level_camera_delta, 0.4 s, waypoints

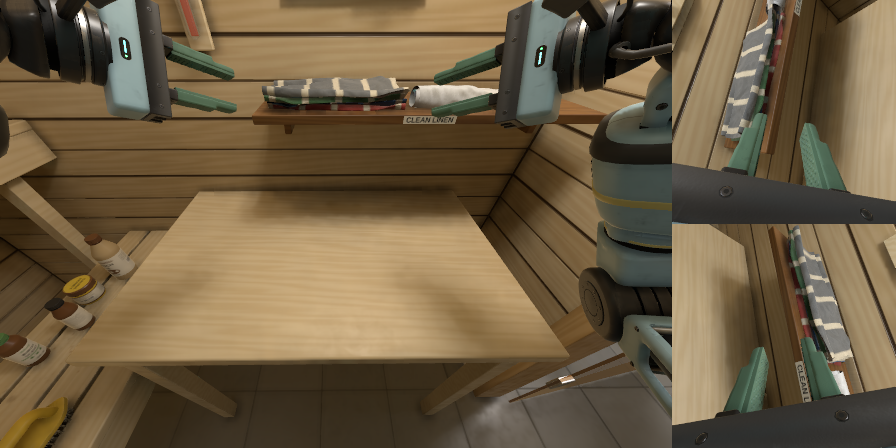R 153 76 358, -63 40 66, 1 -85 52, 33. L -157 70 360, 63 41 66, 0 85 -52, 34. Base. Head 0 42. Camera 1261, 0 67 74, 100 0 0

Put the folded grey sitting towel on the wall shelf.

R500500500500500500500 L500500500500500500500 B415500499 E499500
